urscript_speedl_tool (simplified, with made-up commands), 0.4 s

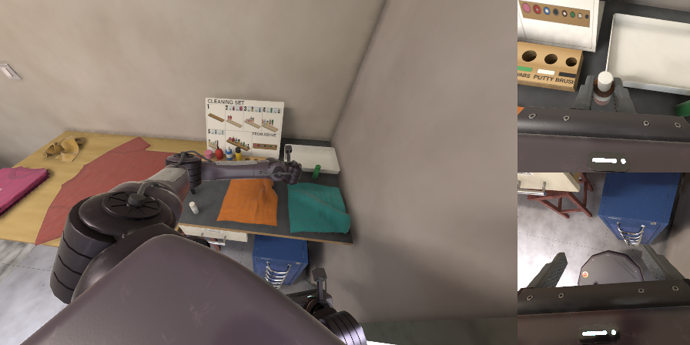R 97 624 85, -28 83 48, 96 23 17, 110. L 126 600 581, 4 61 79, 100 1 -5, 26. Base. Head 38 48. Camera 670, 0 75 67, 100 0 0

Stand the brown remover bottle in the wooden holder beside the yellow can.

right: speedl(in_tool([0.000, -0.001, 0.000, 0.00, 0.00, 0.00]), a=5)
right: rq_move(0)
left: speedl(in_tool([0.081, -0.217, 0.054, 0.12, 0.00, -0.10]), a=5)
left: rq_move(204)
set_base([0.000, 0.000, 0.000])
set_head([0.00, 0.00])
